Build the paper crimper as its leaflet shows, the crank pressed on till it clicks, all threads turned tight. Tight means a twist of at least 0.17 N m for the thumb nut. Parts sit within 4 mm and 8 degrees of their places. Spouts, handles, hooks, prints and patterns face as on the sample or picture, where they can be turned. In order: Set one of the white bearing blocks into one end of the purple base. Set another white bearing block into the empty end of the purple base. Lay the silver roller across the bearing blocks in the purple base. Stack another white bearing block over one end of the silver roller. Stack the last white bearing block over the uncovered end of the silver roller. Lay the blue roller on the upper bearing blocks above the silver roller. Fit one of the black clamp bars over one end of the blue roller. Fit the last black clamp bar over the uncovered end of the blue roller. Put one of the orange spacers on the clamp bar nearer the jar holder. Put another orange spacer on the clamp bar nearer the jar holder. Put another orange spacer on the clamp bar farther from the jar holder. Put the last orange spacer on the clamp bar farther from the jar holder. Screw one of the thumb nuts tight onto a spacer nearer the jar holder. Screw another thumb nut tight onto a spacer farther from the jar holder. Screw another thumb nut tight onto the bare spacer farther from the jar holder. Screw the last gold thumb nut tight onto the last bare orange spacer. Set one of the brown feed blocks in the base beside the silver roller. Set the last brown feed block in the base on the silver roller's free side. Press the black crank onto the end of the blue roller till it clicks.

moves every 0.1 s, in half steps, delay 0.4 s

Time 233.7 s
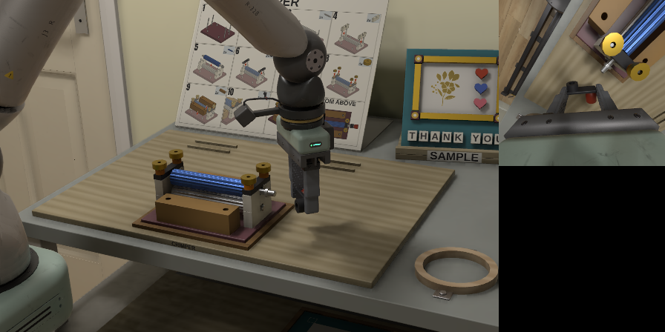C523 R514636543500600500481500598053e454519508

R498508504500518500500
hold
hold
hold
R495500502
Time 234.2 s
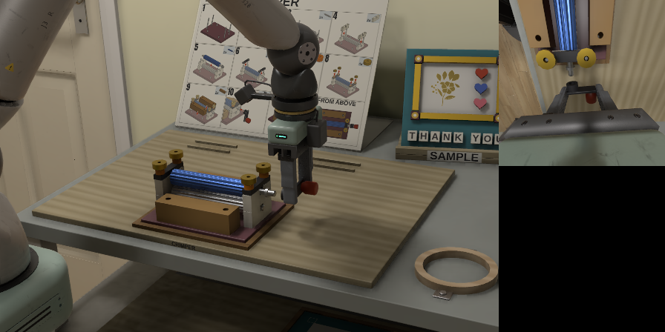C523 R512635549500600500544500590053e452518515

R486500504
R485498506
R488498505
R488500505
R487502507
R489500508500502500500
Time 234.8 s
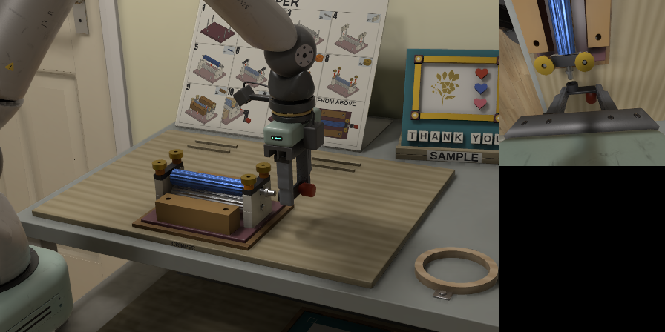C523 R511636550500600500546500589053e451518515

R490500506
R491500504
R491500504
hold
hold
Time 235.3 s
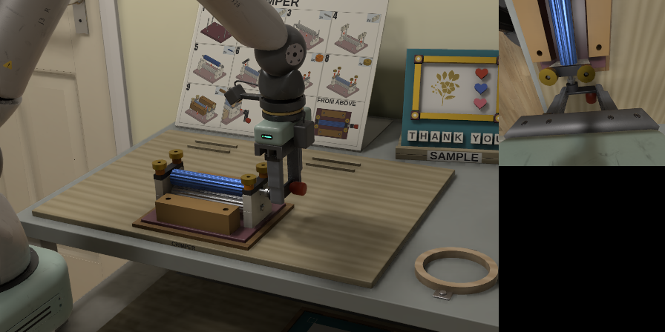C523 R507635551501600500547500588053e449517516

R496500503
R500500500
R503500499
hold
R503500499
hold
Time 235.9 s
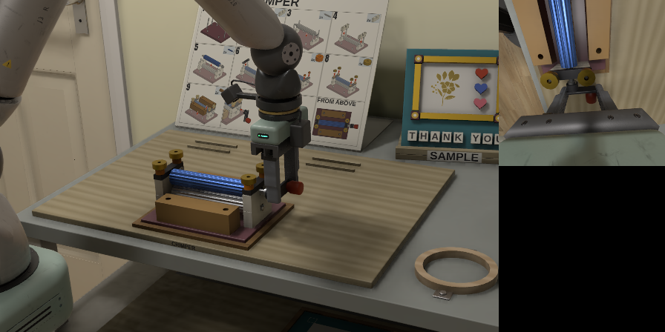C523 R506635552501600500547500588053e448516516

hold
hold
R501500498500500500511
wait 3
R503492499
R509480496
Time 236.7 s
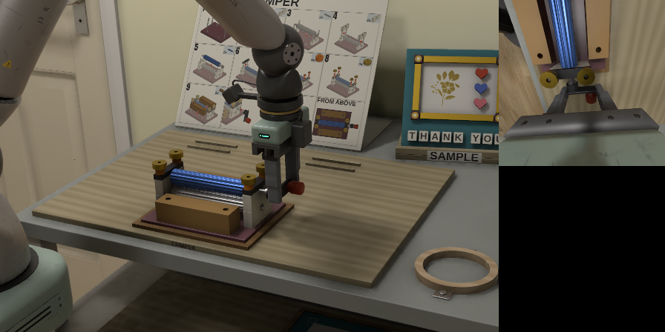C523 R507635552501600500547500588055e449516516

R514472492
R516472493
R512478495
hold
hold
